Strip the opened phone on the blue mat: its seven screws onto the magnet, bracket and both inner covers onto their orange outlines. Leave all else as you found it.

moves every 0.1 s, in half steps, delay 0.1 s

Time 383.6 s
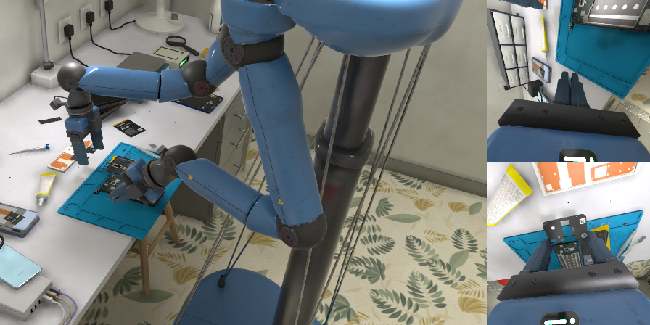C536 R426727558517598495531499595070e496666571 L451720508433571521568571479006e555673449

R457484523500500506500 L472482462
R469488516 L480488471
R481492511502502502500 L487492483
R492496504502500502500 L494496492
hold
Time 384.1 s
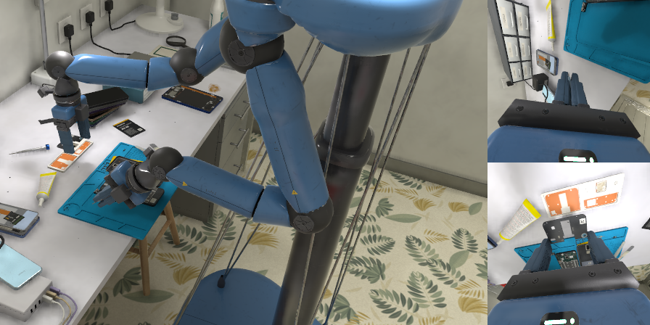C536 R417723563514599496531499595070e488659572 L445717500432571521567571479006e560674461

L502500500
hold
R500500500
R500510500e500510500 L500510500e502510504
R500526500e500526500 L500526500e502526504
R500540500e500538500 L500540500e500538502
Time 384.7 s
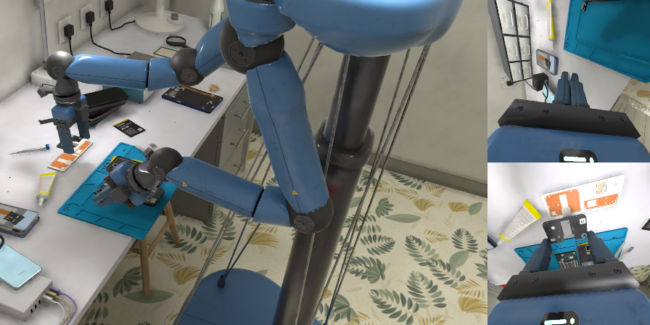C536 R417724563513599496531499595070e488660572 L445718500432571521567571479006e560675462

R500546500e500540500 L500546500e500542502
R500546500e500540500 L500546500e500540502
R500538500e500540500 L500538500e502540502
R500522500e500536500 L502522500e502534502
hold
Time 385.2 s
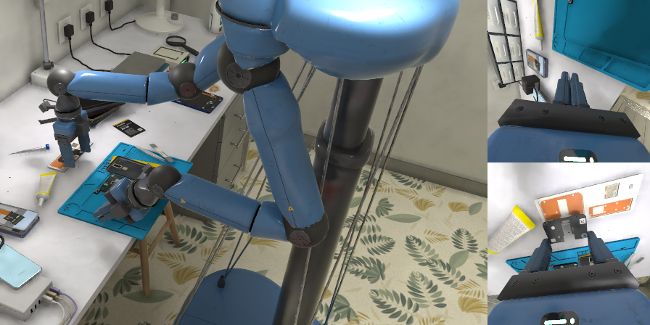C536 R417736563513599496531499595070e488670572 L445729500432571521567571479006e560686462

hold
L500500500
hold
hold
R494502502
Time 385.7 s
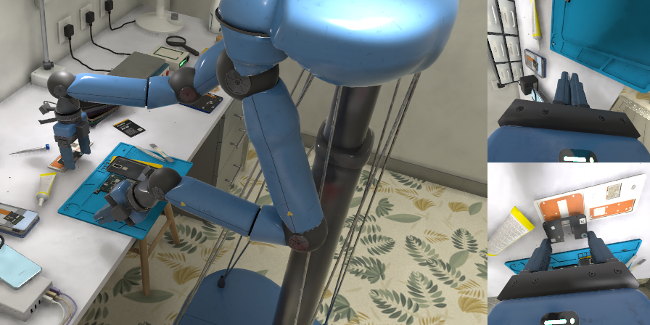C536 R417737563513599496531499595070e488673572 L445730500432571521567571479006e560688462

R486506505
R478508507
R478510507
R482510507
R488510505
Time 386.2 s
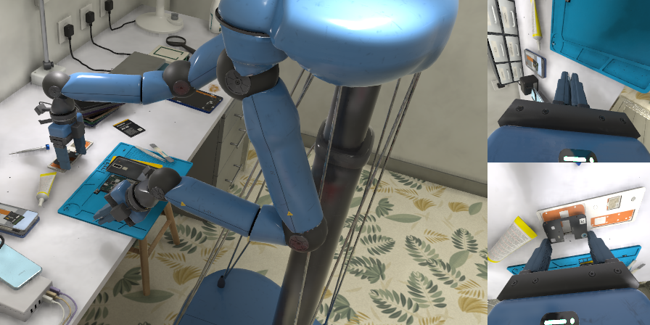C536 R412739564513599496531499595070e482666573 L445730500432571521567571479006e560688462

R492508502
R498506500
hold
R500500500
hold
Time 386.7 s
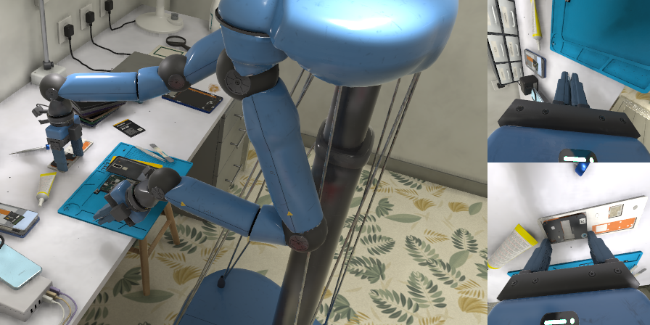C536 R411741564513599496531499595070e481665573 L445730500432571521567571479006e560688462

hold
R500500500500500500510
R500500500500500500506
hold
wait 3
R500498500
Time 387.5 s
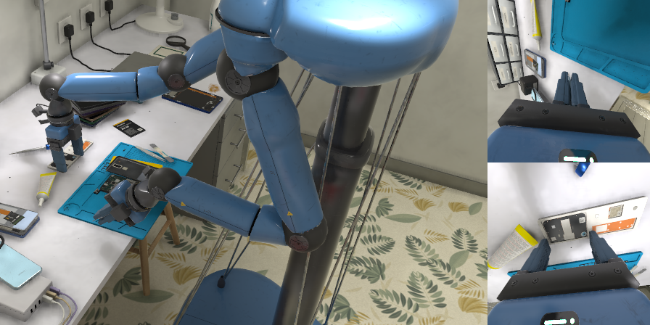C536 R411741564513599496531499595076e481664573 L445730500432571521567571479006e560688462

R500496500
R500490500
R502486500
R502486500
R502488500
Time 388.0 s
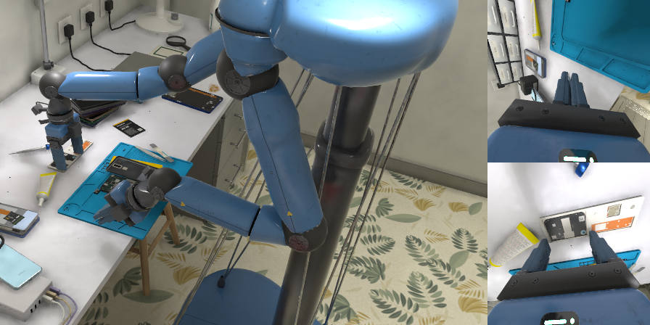C536 R411739564513599496531499595076e481665573 L445730500432571521567571479006e560688462

R500490500
R500494500
hold
hold
R500498500 L500498500
R500488500e498488500 L500488500e500490502
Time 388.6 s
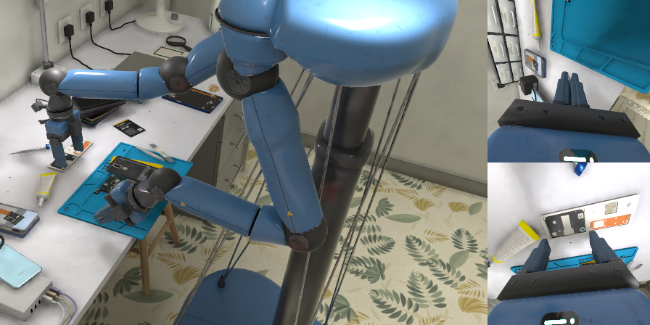C536 R411737564513599496531499595076e482666573 L445730500432571521567571479006e560688462

R500472500e498472500 L500472500e500472502
R500460500e500460500 L502460500e500460502
R500456500e500458500 L502456500e500458502
R502458500e500460500 L502460500e500460502
R500470500e500466500 L500472500e500466502
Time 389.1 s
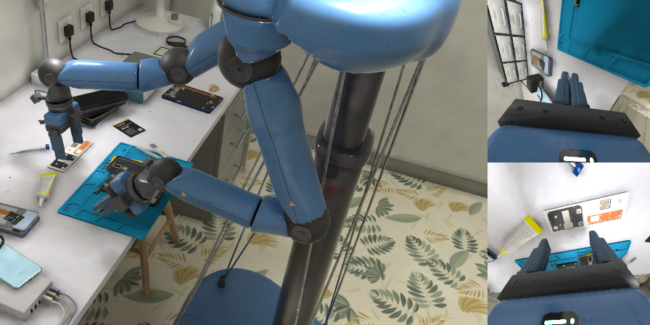C536 R411728564513599496531499595076e482656573 L445721500432571521567571479006e560678462

hold
hold
hold
hold
hold
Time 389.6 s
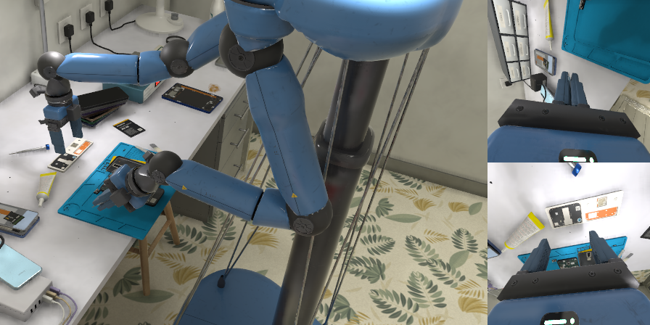C536 R411725564513599496531499595076e482654573 L445719500432571521567571479006e560676462

R512498497502522500460
R523498491506548500460
R533500486510570499460
R541500484512586499460
R547502481512596499460
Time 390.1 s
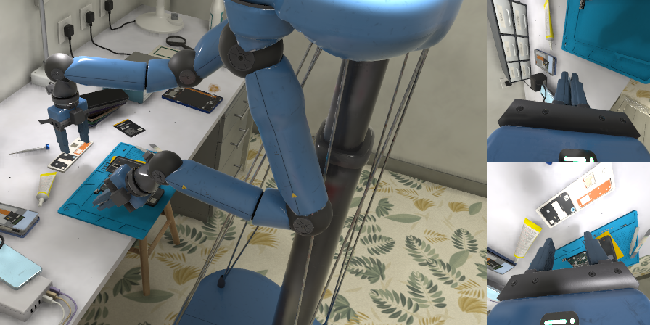C536 R418725562512599497573494568043e490663572 L445719500432571521567571479006e560676462

R547504479512600499460
R547508479512600499464 L500498500
R547508481512602499500
R549508481510602499500
R547508479508600500500
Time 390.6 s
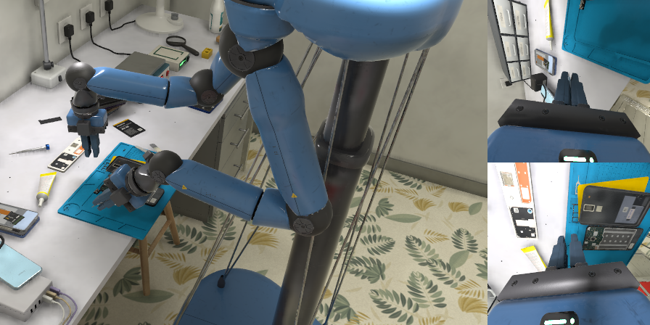C536 R431727556509600498597491479000e504674571 L445719500432571521567571479006e560676462

R547510479508600500500
R547510481510602499500
R549510481508602500500
R547508481508602502500
R547508481506602502500
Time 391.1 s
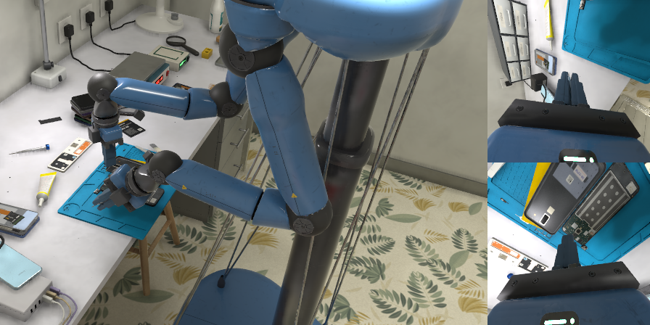C536 R443729551507600498547496412000e515679570 L445719500432571521567571479006e560676462

R547508479506602502500
R547510479506600500500
R547510481504600500500
R549508481504602502500
R547508481504602502500
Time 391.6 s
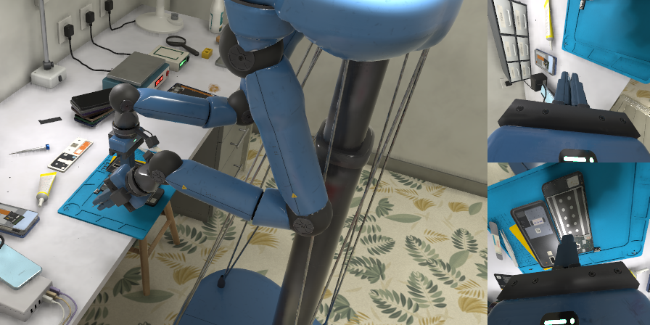C536 R456732546504600499454501411000e527684571 L445719500432571521567571479006e560676462

R547510479504602502500
R547510481502602502500
R545512481502596502500
R543516481502590502500
R535518486500578502500
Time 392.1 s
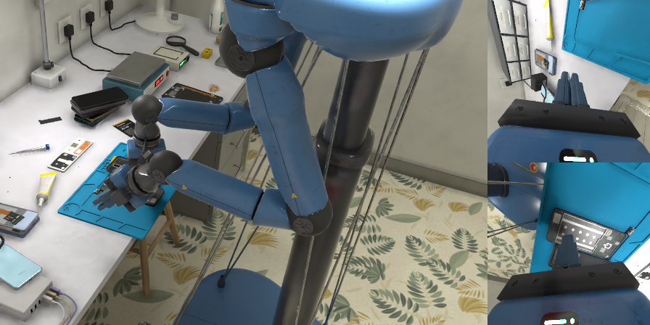C536 R468735541501600500401501484000e539686573 L445719500432571521567571479006e560676462

R527516490500562502500
R519512491500544500500
R514508493500528500500
R508504498500514500500
hold
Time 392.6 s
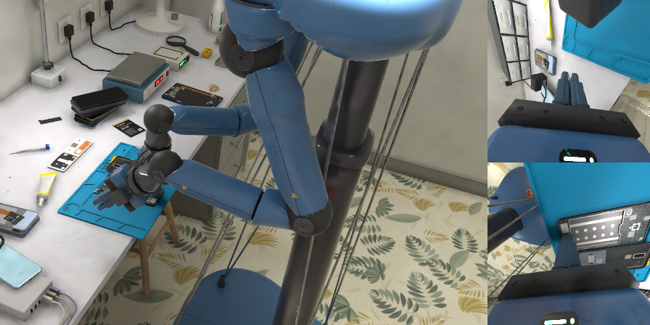C536 R475738538500600500405500530000e545687575 L445719500432571521567571479006e560676462

hold
R500504502
R500508504500498500500
R500508502
R500508500
